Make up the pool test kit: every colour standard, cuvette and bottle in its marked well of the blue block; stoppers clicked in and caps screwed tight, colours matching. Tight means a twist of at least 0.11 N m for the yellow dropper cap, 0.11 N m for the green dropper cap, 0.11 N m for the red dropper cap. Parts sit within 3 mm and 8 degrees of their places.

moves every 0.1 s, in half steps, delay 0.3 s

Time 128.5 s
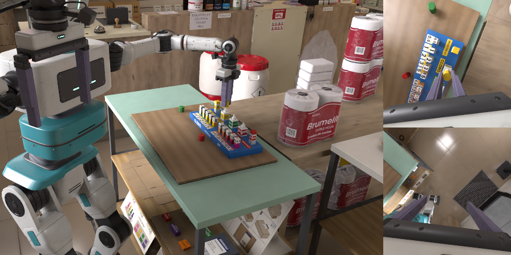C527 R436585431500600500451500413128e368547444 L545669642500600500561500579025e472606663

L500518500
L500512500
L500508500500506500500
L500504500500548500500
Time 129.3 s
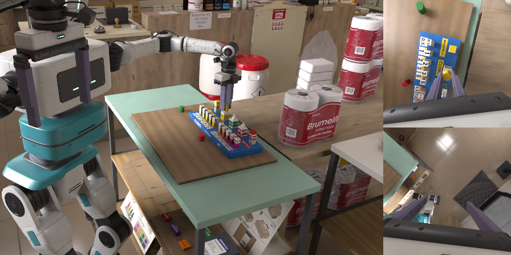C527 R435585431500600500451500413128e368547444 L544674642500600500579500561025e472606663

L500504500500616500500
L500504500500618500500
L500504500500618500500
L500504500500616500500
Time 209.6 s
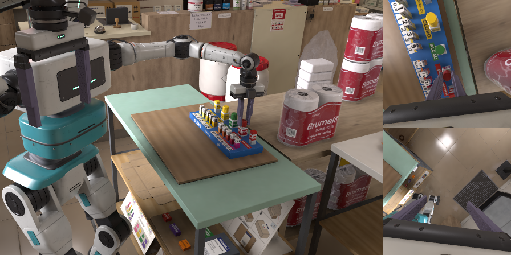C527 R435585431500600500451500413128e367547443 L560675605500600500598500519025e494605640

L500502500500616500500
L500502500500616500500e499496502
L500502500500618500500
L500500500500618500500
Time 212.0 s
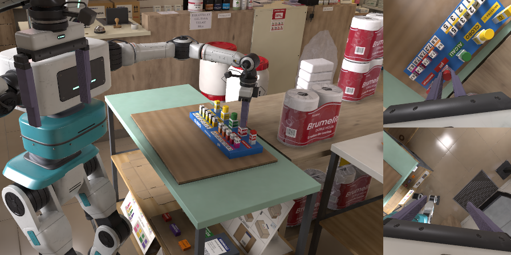C527 R436585431500600500451500413128e367547443 L560675605500600500530500595025e494606640

L500500500
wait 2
L500500500500452500500
L500500500500402500500
L500500500500384500500e502496501
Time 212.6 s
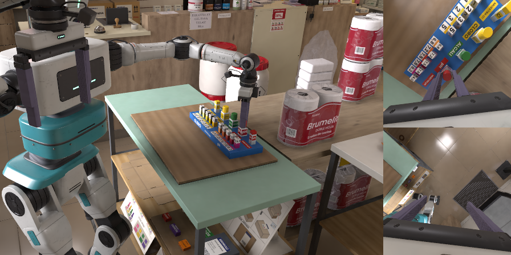C527 R435585431500600500451500413128e367547443 L560675605500600500531500595034e494606640

L500500500500384500500
L500500500500384500500
L500500500500384500500
L500500500500384500500
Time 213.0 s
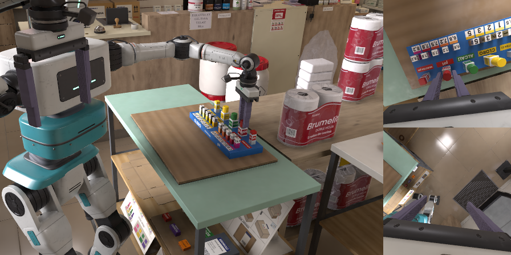C527 R435585431500600500451500413128e367547443 L560675605500600500462500592034e494605640

L500500500500384500500
L500500500500384500500e499494502
L500500500500384500500
L500500500500384500500
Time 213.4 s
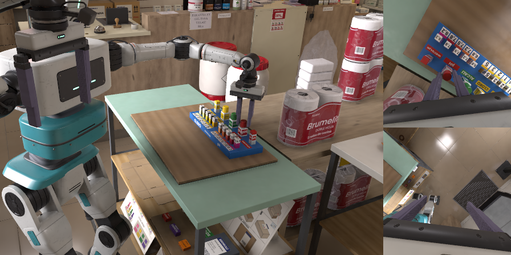C527 R435585431500600500451500413128e367547444 L560675605500600500404500528034e494606640

L498502499500384500500
L500500500500384500500
L500500500500384500500
L500500500500384500500
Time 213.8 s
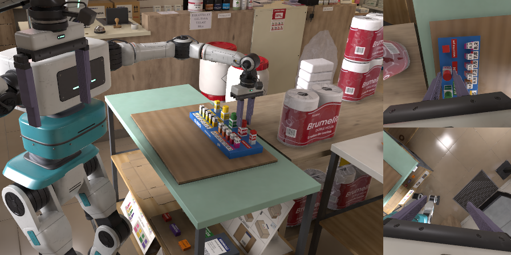C527 R435585431500600500451500413128e367547443 L560675605500600500418500443034e494605640

Re500502500 L500500500500384500500e499494502
L500500500500384500500
L500500500500384500500
L500500500502384501500
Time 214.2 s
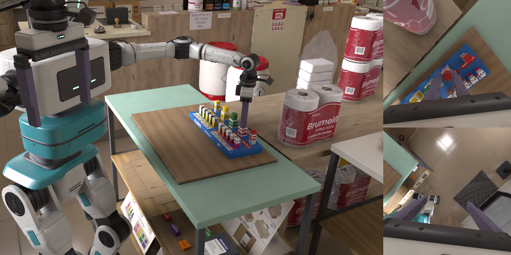C527 R435585431500600500451500413128e367547443 L560675605499600500493500400034e494606640

L500500500502382501500
L500500500500384500500
L500500500500384500500
L500500500500384500500e502494501
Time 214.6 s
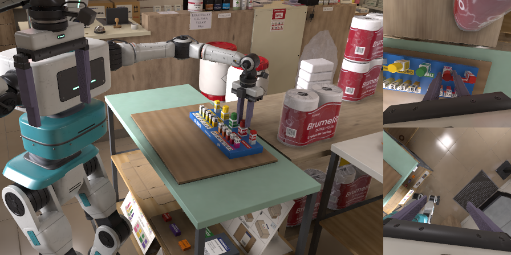C527 R435585431500600500451500413128e367547443 L560675605500600500573500432034e494605640

L500500500500384500500
L500500500500384500500
L500500500500392500488
L500500500499432502500
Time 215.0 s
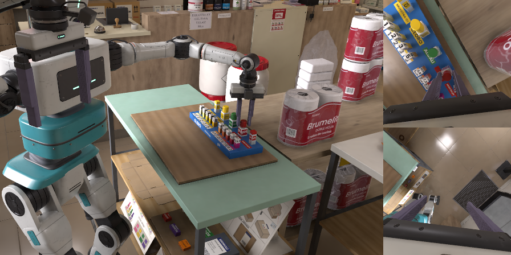C527 R436585431500600500451500413128e367547443 L560675605500600500599500514034e494605640

hold
hold
hold
hold
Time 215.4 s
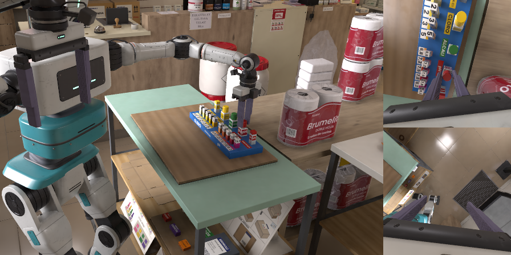C527 R435585431500600500451500413128e367547443 L560675605500600499571501570034e494605640

hold
L500500500500500500496
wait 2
L500500500500550500500
L500500500500598500500
L500500500501614498500
L500500500501616498500
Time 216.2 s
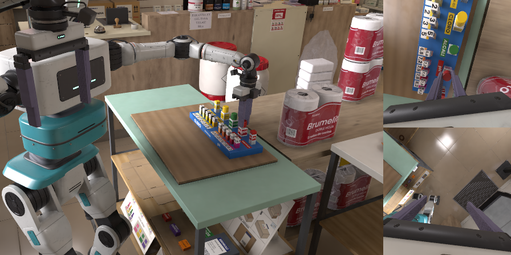C527 R435585431500600500451500413128e367547443 L560675605500600499571501570025e494605640

L500500500500616500500e502494501
L500500500500616500500
L500500500500616500500
L500500500498616499500
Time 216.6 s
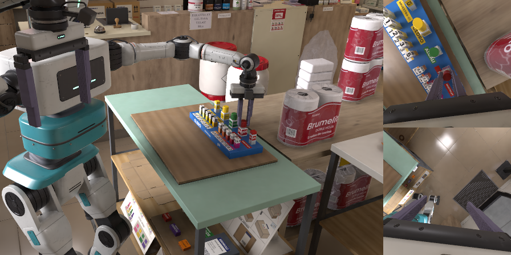C527 R435585431500600500451500413128e367547443 L560675605500600500600500496025e494606640

L500500500498616499500
L500500500500616500500
L500500500500616500500
L500500500500616500500
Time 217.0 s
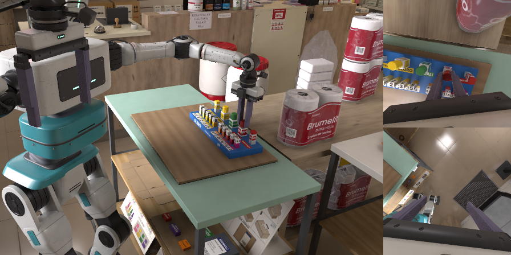C527 R435585431500600500451500413128e367547443 L560675605500600500560500420025e494605640

Re500502500 L500500500498616499500e500494500
L500500500498616499500
L500500500500616500500
L500500500500618500500
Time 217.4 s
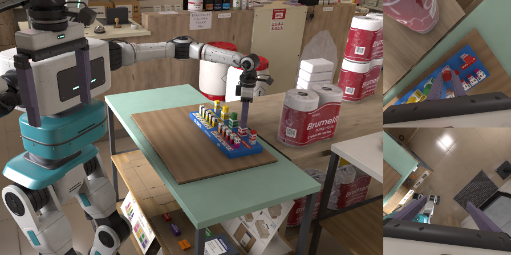C527 R435585431500600500451500413128e367547443 L560675605500600500475500403025e494606640

L500500500500616500500
L500500500500616500500
L500500500500616500500
L500500500500616500500
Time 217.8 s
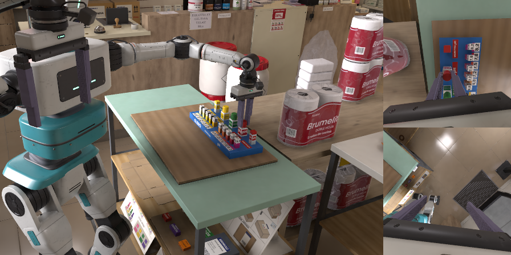C527 R435585431500600500451500413128e367547443 L560676605500600500409500459025e494605640

L500500500500616500500
L500500500500616500500e503496499
L500500500500616500500
L500500500500616500500
